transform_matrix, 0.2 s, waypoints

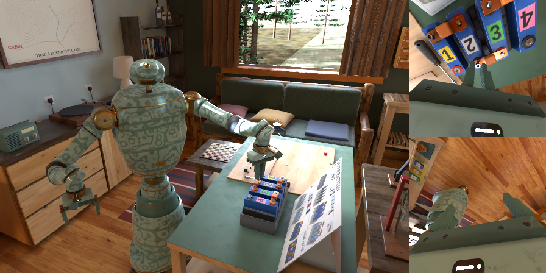R 374 -430 47, -9 0 -100, 0 -100 0, 110. L 635 272 156, 0 -1 -100, -4 -100 1, 14. Base. Camera 1403 -418 802, -80 44 -41, 49 87 -2
right matrix: 0.996 0.001 -0.091 0.374 0.001 -1.000 -0.004 -0.430 -0.091 0.004 -0.996 0.047; gripper: 0.110
left matrix: 0.999 -0.037 -0.003 0.635 -0.037 -0.999 -0.008 0.272 -0.002 0.008 -1.000 0.156; gripper: 0.014
base: 0.000 0.000 0.000

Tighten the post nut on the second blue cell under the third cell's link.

left matrix: 0.904 0.428 0.001 0.635 0.428 -0.904 -0.009 0.272 -0.003 0.008 -1.000 0.157; gripper: 0.016
